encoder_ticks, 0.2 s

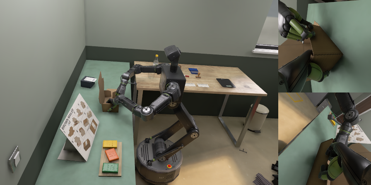R joints 71 30 -75 104 71 -57 -18, 473 13 63, 28 1 -96, 9 100 4, 22, tips 16 21 106, 17 72 107, 6 44 73, -10 40 66, -21 39 60. L joints 68 45 -79 97 72 -42 -48, 560 122 23, 56 7 -83, -4 100 6, 6, tips 15 -32 124, 20 -52 123, 5 -53 123, -12 -52 122, -27 -54 109. Torso joints 402. Base. Camera 459 1694 1130, -8 -86 -50, -99 4 9
2856,2392,1191,3235,2852,1400,1844,22,16,21,106,17,72,107,6,44,73,-10,40,66,-21,39,60,2826,2557,1154,3156,2871,1566,1498,6,15,-32,124,20,-52,123,5,-53,123,-12,-52,122,-27,-54,109,402,0,0,2048

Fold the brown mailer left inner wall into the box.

2856,2384,1184,3220,2848,1393,1847,24,16,21,106,14,75,108,5,45,77,-10,40,66,-21,40,60,2820,2557,1152,3158,2863,1576,1498,0,17,-52,118,20,-46,121,4,-52,123,-12,-50,121,-27,-54,109,401,0,0,2048
